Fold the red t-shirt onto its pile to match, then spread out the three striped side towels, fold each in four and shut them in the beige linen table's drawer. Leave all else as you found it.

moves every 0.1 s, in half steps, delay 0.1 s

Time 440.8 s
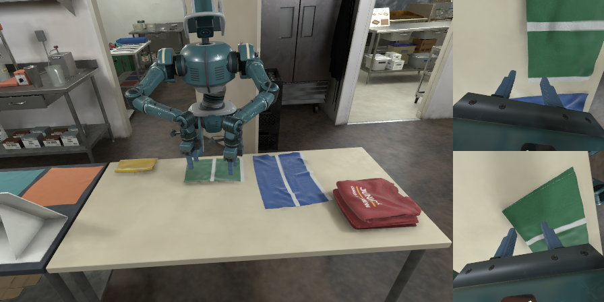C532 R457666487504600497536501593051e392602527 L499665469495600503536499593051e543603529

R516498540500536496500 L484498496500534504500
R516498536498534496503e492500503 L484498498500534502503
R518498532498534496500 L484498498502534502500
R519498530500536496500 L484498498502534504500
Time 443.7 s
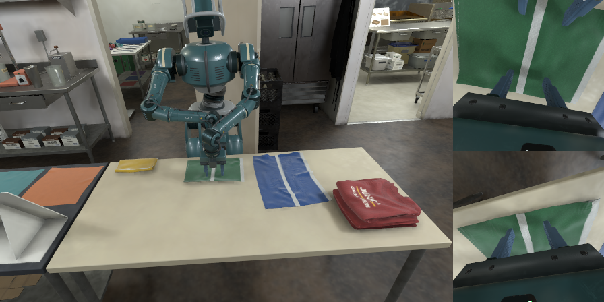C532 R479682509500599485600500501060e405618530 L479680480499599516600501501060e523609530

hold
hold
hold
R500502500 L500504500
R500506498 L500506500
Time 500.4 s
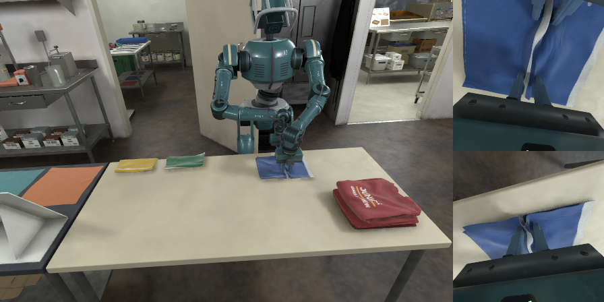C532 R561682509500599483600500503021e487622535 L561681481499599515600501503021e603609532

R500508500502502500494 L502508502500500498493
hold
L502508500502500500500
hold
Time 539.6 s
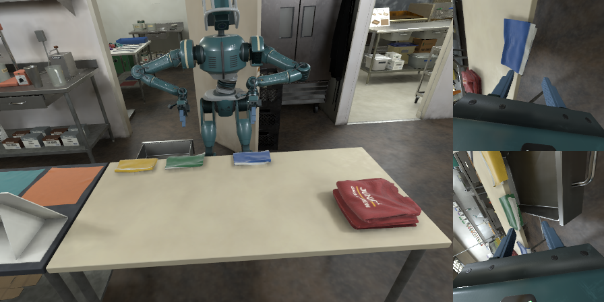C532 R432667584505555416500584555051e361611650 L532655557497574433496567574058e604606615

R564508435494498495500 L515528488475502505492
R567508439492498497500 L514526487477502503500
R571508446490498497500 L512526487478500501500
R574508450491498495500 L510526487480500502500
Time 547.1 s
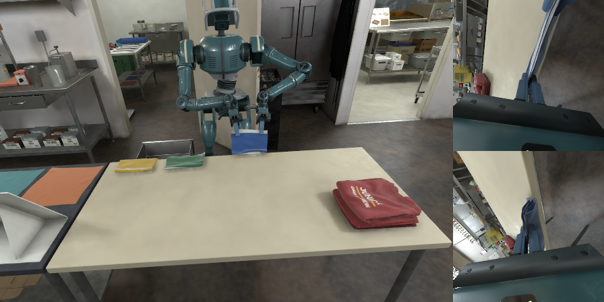C532 R507662542515571431503570572004e432641609 L538660542488570430493570571005e607602616

R488464533536498502500 L492464531536502498500
R486464533534498502500 L490466531536500500500
R484468530534498502500 L486468531536500500500
R481472528536500502500 L485472528538502500500
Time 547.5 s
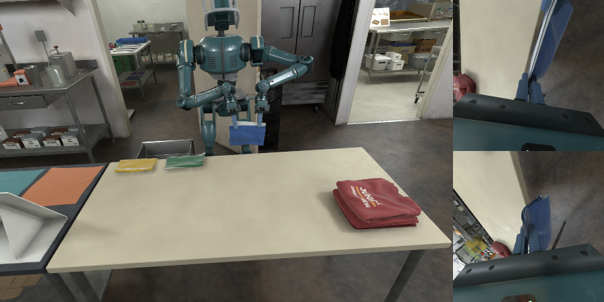C532 R505655549515586452501549587004e433638605 L535653549487586450494549587005e606593613

R475482523536500502500 L479480522538502500500
R470490517536498502500 L474488517536502500500
R458496513536498502500 L460496514534502498500
R447500510534498502500 L449500508534500500500
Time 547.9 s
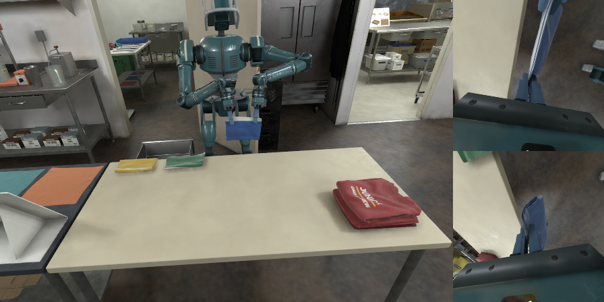C532 R497653553515596476499524597004e434635602 L528651553486596475496525597004e600589607

R437502507530498501500e457482487 L439502505530500499500e439494451
R433504504526498501500e438472483 L435504505526502499500
R431504502522500500500e431468484 L435506503522502500500
R434504500520500500500e435468489 L437504501518500500500
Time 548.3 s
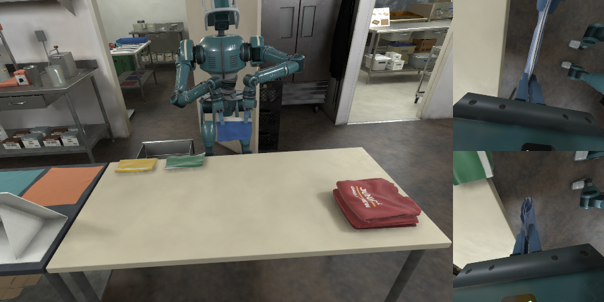C532 R485653554515599492498508600004e422630599 L516651554486599492497508600004e587589597

R446504500516500502500e445468492 L450504500514500500500
R460506499510500501500e457474493 L464506498510500499500
R480504500e476486497 L482506498
R492502499502500500500
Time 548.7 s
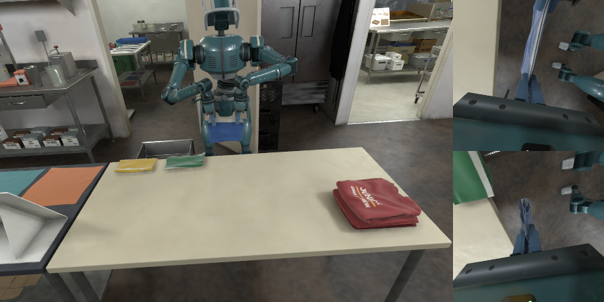C532 R477654554515599500497500600004e414625598 L507652554486599500498500600004e579590592

hold
hold
hold
hold
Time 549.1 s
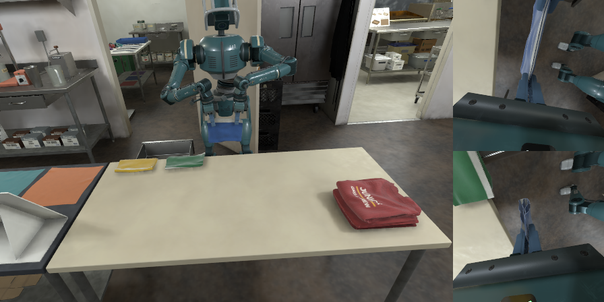C532 R477654554515599501497500600004e413625598 L507652554486599499498500600004e579590592

hold
hold
hold
hold
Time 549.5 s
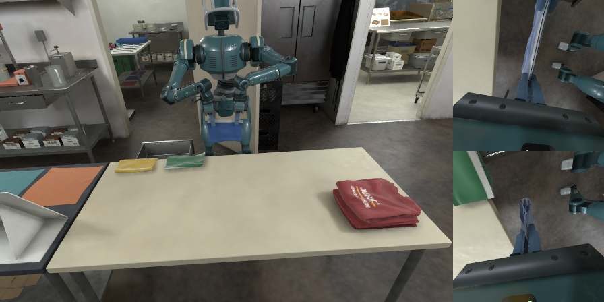C532 R477654554514599501497500600004e413625598 L507652554486599499498500600004e579590592

B500498500
B500495500
B500490500
B500487500
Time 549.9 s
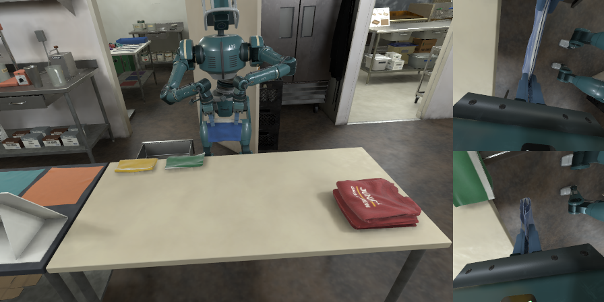C532 R475654554514599501497500600004e411625598 L505652554486599499498500600004e577590592

B500483500
B500480500
B500477500
B500474500
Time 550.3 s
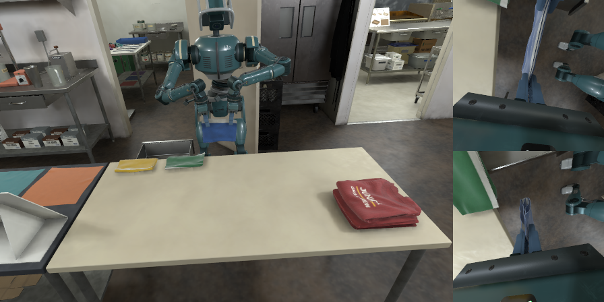C532 R466654554514599501497500600004e403625598 L497652554486599499498500600004e568590592

B500472500
B500469500
B500467500
B499465500
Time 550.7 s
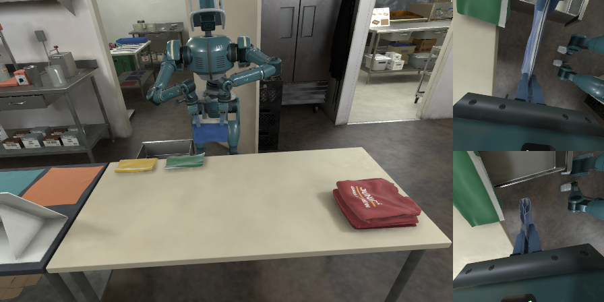C532 R453654553514599501497500600004e390625597 L484652553486599499498500600004e555590592

B499463499
B500462499
B500462500
B500461500
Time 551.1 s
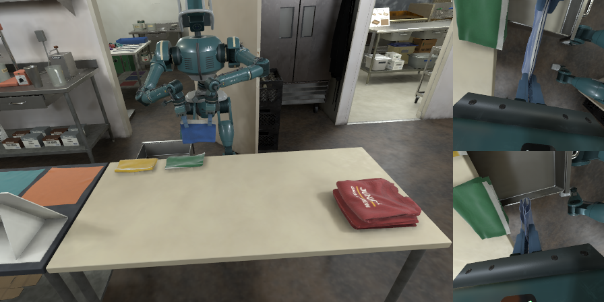C532 R435654553515599501497500600004e374625597 L465652553486599500498500600004e539590592

B500461500
B500461500
B500461500
B500462500
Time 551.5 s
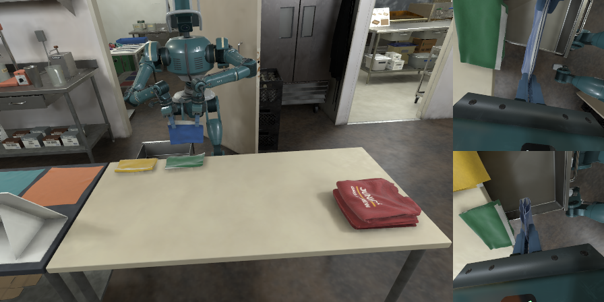C532 R418654553514599501497500600004e357625597 L448652553486599499498500600004e522590591

B500464500
B500466500
B500467500
B499469500
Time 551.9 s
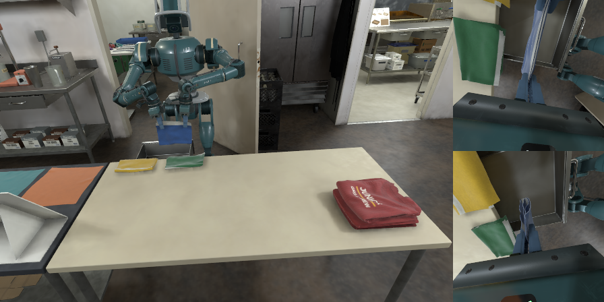C532 R403654552515599501497500600004e342625597 L434652552486599499498500600004e507590591

B499472499
B500475499
B500478500
B500481500
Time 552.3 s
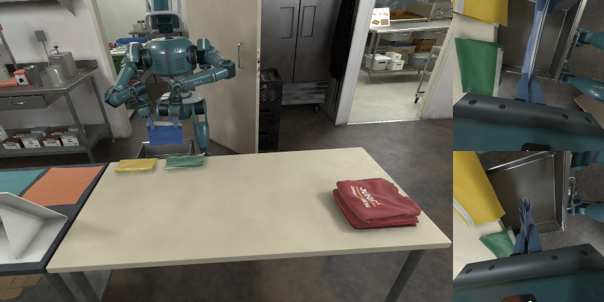C532 R393654552515599501497500600004e331625597 L424652552486599500498500600004e496590591

B500484500
B500487500
B500491500
B500495500
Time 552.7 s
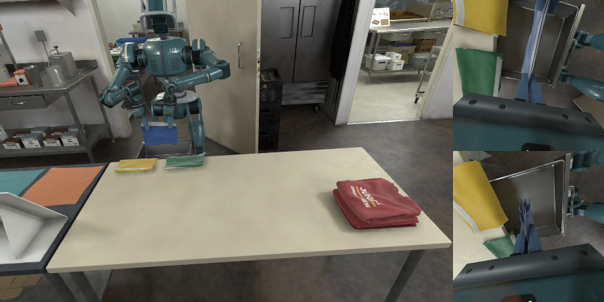C532 R388654552515599501497500600004e325625596 L418652552486599500498500600004e490590590

hold
hold
R500500500 L500500500500500500500
hold
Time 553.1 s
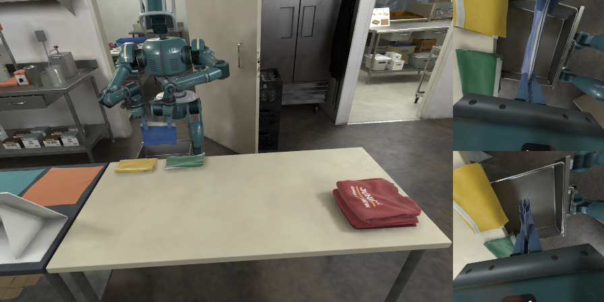C532 R387654552514599501497500600004e325625596 L418652552486599500498500600004e490590590

R500506496 L500506496
R499516488e492488495 L502518486
R500532480e493486493 L499532476
R499546472 L498544468
R499556470 L500554466
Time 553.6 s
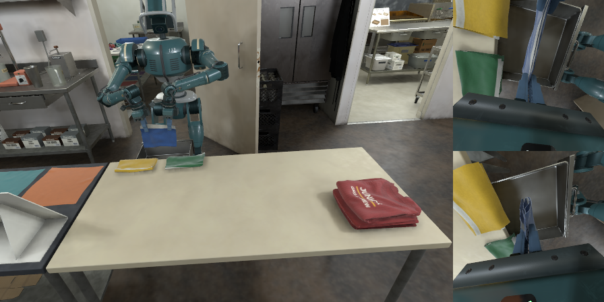C532 R387659549514599501498500600004e324623596 L418656549486599500498500600004e486593590

R501560470 L500558468
R501560472 L499562472
R501562476 L499562474
R500564480 L500564480
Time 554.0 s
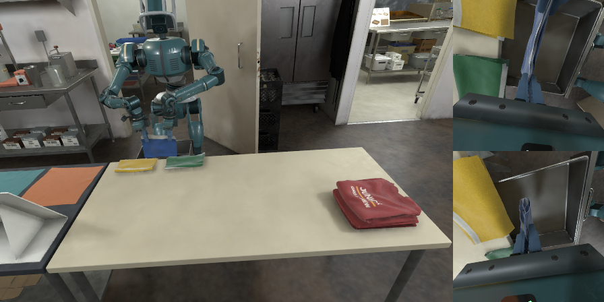C532 R387671543514599501497499600004e328626596 L417669542486599500498500600004e480601589

R500564482 L500564482
R500558486 L500558486e476524501
R499546490 L499544492
R501528494 L500528496
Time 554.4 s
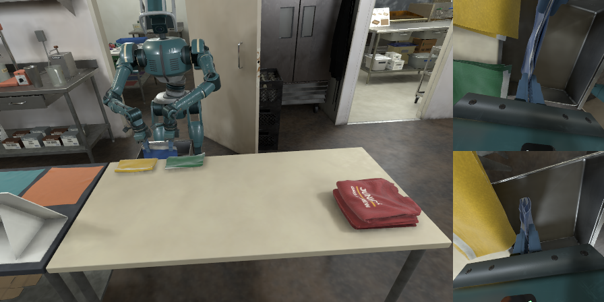C532 R387685540514599501498499600004e332628597 L417682538486599500498500600004e475606589

R500510498
hold
hold
R500500500
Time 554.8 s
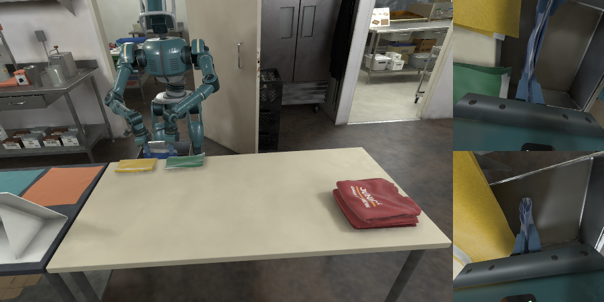C532 R387687539514599501498500600004e332629597 L417685538486599499498500600004e475607589

hold
L500498500
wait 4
R499504508500500502500 L499506508
R498512514 L498512516
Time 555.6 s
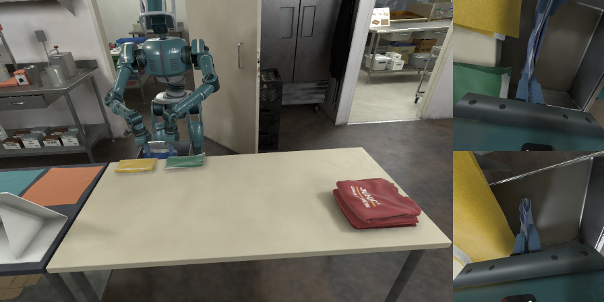C532 R387687540514599500498500600004e332629597 L417685538486599499498500600004e475607589

R500520522 L499520524502498500500
R499524528 L499524528
R498526532 L501526530
R498526532 L500526532
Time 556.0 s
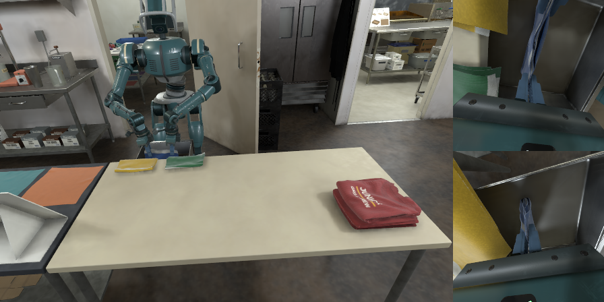C532 R387693546513599500498500600004e329632601 L417690545486599500497500600004e477610591

R498526532 L498526532
R500528532 L498526532
R500528532 L500528532
R498528532 L501528530
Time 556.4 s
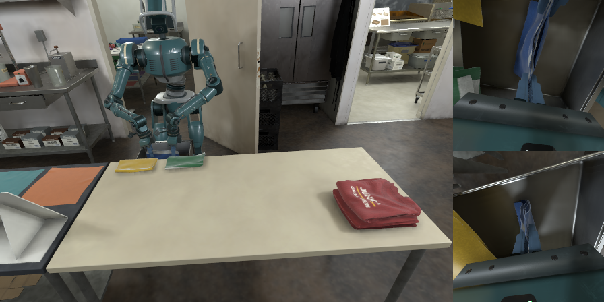C532 R387699553513599500498500600004e327636605 L417696552486599500497500600004e480613593

R499526530 L499526530e506506505
R498526532 L498526532
R500526532 L500524532
R500526534 L498524534
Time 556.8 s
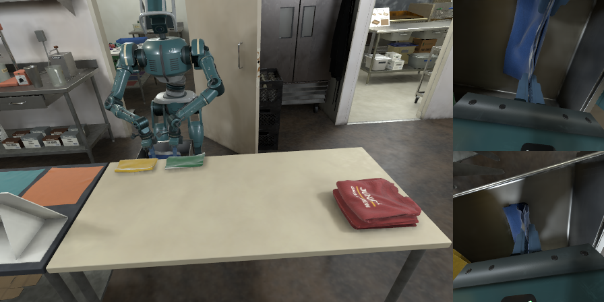C532 R387703559513599500498500600004e324639609 L417701558486599500497500600004e481615594

R498524534 L500524534
R498522534 L500524536
R500522536 L498522536
R500520534 L498518534
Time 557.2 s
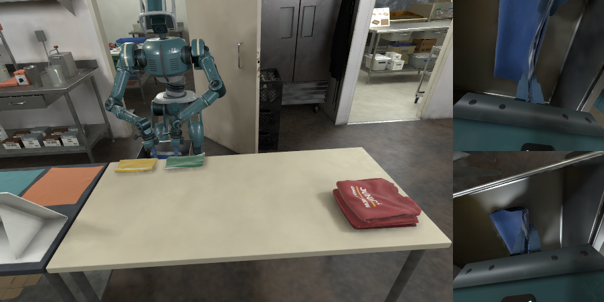C532 R387708567513599500498500600004e322642613 L417706565486599500497500600004e483617596

R499516528 L499516528
R500510520 L500512520
R499506512 L501506510
hold
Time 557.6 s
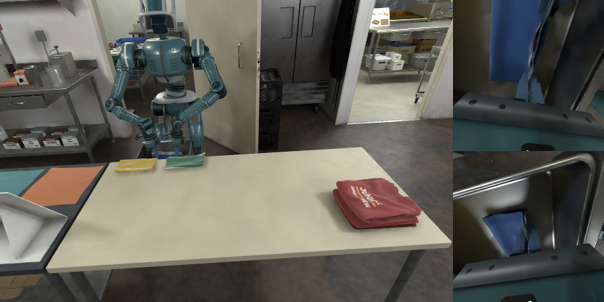C532 R387711571513599500498500600004e320643616 L417709570486599500497500600004e484619597

R500500500
hold
R500500500 L500500502
R499504506 L499502508
R501508512500500498510 L498506514500502500510
R500506514 L498506514
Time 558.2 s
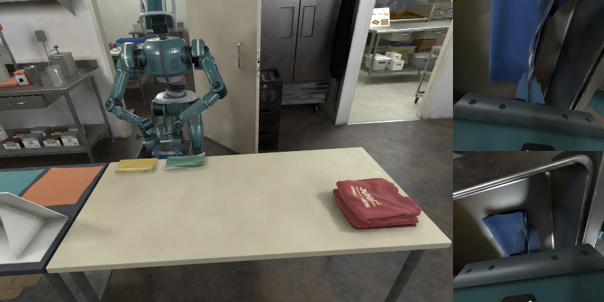C532 R387712572514599500498500600010e320644617 L416709571486599500498500600007e484619598

R499500512500500500511 L499500512500500500514
R499488510 L501488510
R501476512 L501476510
R501466510 L499466508
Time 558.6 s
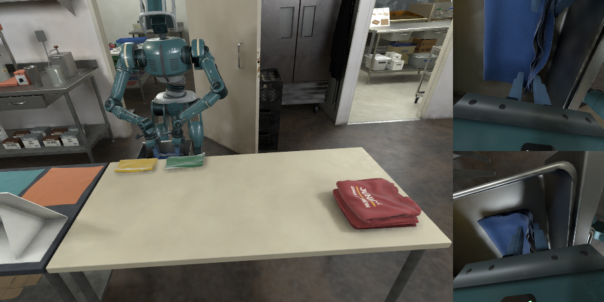C532 R386710575514599500498500600021e318644618 L416708573486599500497500600021e486619598

R499460506500500500504 L499460506500500500504e513474491
R500458500 L500456502
R500458498 L500458498
R500456498 L500458496
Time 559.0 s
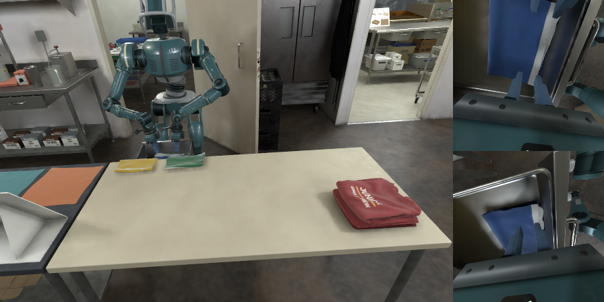C532 R386701575514599500498500600025e316642617 L416698574486599500497500600025e489613596

R500456496500500500504 L500456496498500500504
R501458494498500500500 L500458496496500500500
R501458492494500499500 L503458492494500499500
R501458490490500501500 L505458491490500499500
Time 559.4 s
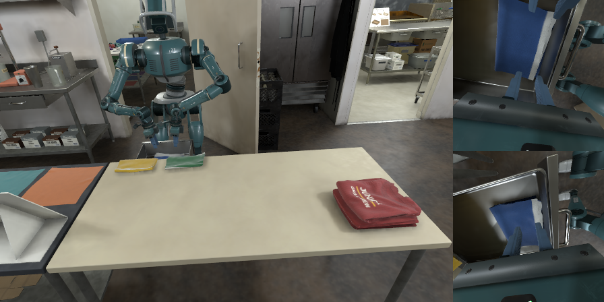C532 R387692575514599499498502600029e315640615 L416690574486599498497502600029e491609596

R503458488486500500505 L504458486486500500505
R503458488482502500500 L504458486484498500500
R504460486482502500500e496498504 L506460485482498500500
R503468488484500498500e498500504 L506468487482500500500
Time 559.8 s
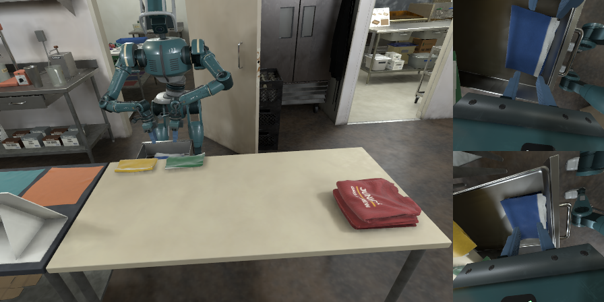C532 R387682571514598486499515599034e314639614 L418680571486598485497514599034e495604596

R503478492488500499500 L505478491486500498500
R501488494492502499500 L503488494
hold
R500500500500500500500
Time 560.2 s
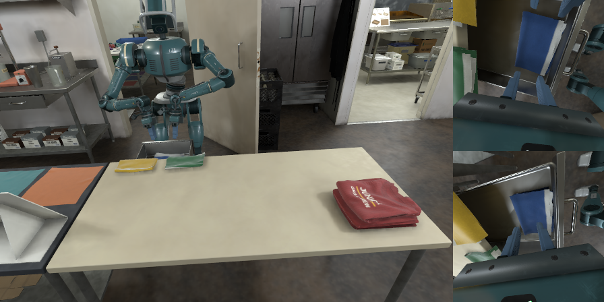C532 R387679570515597479499521598034e313638614 L418677569487597479497521598034e496603596

hold
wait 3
R498502500 L500502500
hold
hold
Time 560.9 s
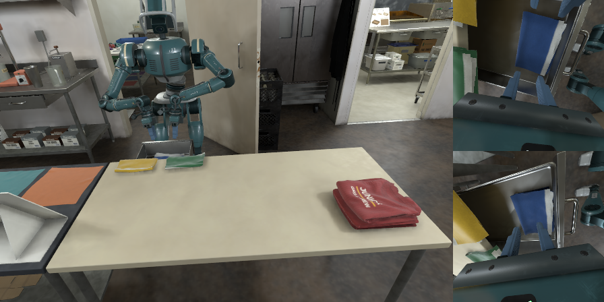C532 R387679570515597480499521598034e313638615 L418677569487597479497520598034e495603596

hold
R510496497494500501503 L510496497492498501503
R521490492486500500506 L521490492484498500507
R534484486476502499500 L534486488476498499500
